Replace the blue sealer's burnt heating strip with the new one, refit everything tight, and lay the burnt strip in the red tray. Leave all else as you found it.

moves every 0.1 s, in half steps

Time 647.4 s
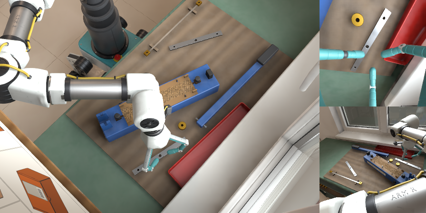C569 R487770312507598483555482419040t500474668i523513668m477513667e392685343

Rt500482518i514508518m486508518
Rt500457529i536521530m464521530
Rt500443525i545526526m455526526
Rt500454512i538522513m462522513
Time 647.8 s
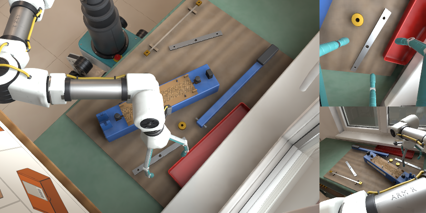C569 R487770312507598483555482419141t500420699i566538699m435538699e392685343

Ri525515502m475515502
Rt500491500
hold
Rt500498500
R501484506t500507500i494497500m506496500
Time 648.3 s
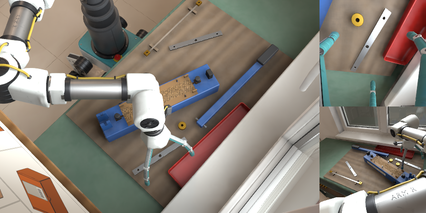C569 R487770312507598483555482419175t500404700i583548699m417548699e392685343

R502460511t500512500i489494500m511493500
R508430532504502499500t500511500i490494500m511494500
R517408563507504497500t500511500i490494500m510494500e505466507
R529406598511504498500t500511500i490494500m511494500e517460508
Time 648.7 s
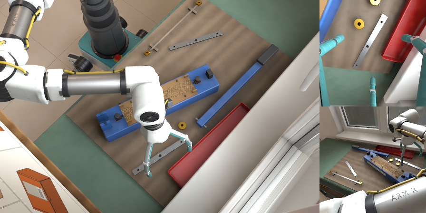C569 R488761316508599485554483418151t500418700i571541700m430541699e392682344

R539420625513506497500t500511500i490494500m511494500e525462507
R542444642517506497500t500511500i490494500m511494500e531468507
R546464651517508495500t500511500i490494500m511494500e534476505
R545480655517508495500t500511500i490494500m511494500e540476506
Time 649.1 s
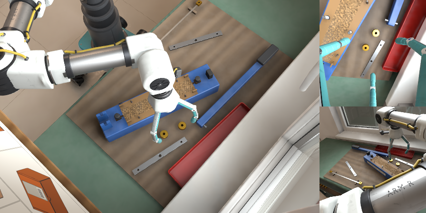C569 R495751338510599492551488415120t500433700i558533700m444533699e396676345

R547490657517508495500t500511500i490494500m511494500e544482505
R545502657517508495500t500511500i490494500m511494500e548484506
R544514652517508495500t500511500i490494500m510494500e550492504
R539524635517506495500t500511500i490494500m510494500e546498504
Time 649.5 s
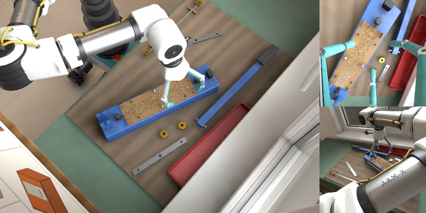C569 R503751364512599501546495412090t500447700i545526700m458525699e404672346

R531530607513506495500t500512500i490494500m510494500
R520526570t500512500i490494500m510494500
R509516537505502497500t500512500i490494500m510494500
Rt500512500i489494500m510494500
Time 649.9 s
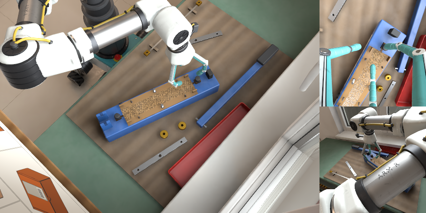C569 R507755378514599506544499410061t500463700i533519700m470518699e410672347

R499500506t500513500i489494500m510494500
Rt500513500i489494500m510494500
Rt500513500i489494500m510494500
Rt500503499i497498499m503498499
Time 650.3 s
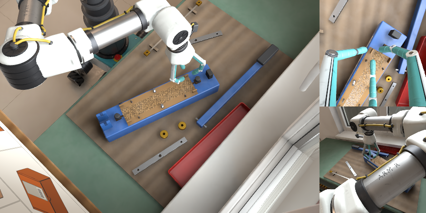C569 R507756379514599507544499410029t500479700i519511700m482510699e410673347

Rt500507498i491495498m508495498
Rt500502500i497498500m502499500
Rt500504499i496498499m503498499
Rt500499501i501501501m499501501
Rt500502499i497498499m503499499
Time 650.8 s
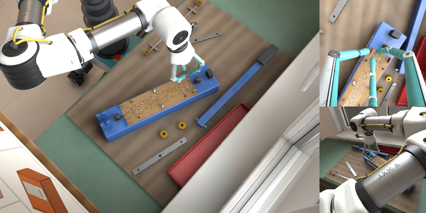C569 R507756379515599507544500410018t500484699i513508699m487508698e410673347

Rt500506499i492495498m507496498
Rt500501500i499499500m500499500
Rt500498502i503502502m496502502
Rt500496501
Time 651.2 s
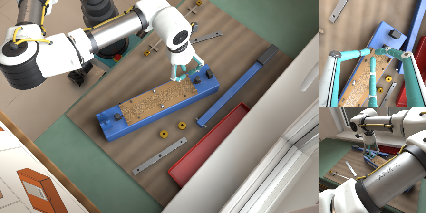C569 R507756379515599507544500410016t500485700i512507699m487507699e410673347

Ri503502501
Rt500499500
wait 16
R500510502
R500520502
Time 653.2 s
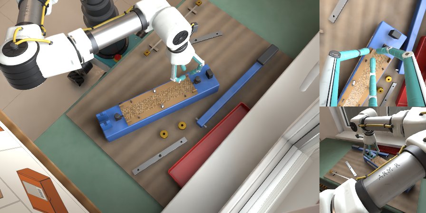C569 R507756379515599507544499410019t500484700i514508700m486508700e410673347

R500530502
R502530502
R500522502
hold
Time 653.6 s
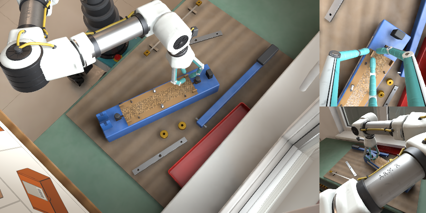C569 R507761379514599507544500410019t500484700i514508700m486508700e411675346

hold
R499498504t500503500i497498500m503499500
Rt500505500i495497500m504497500
Rt500505500m504497500
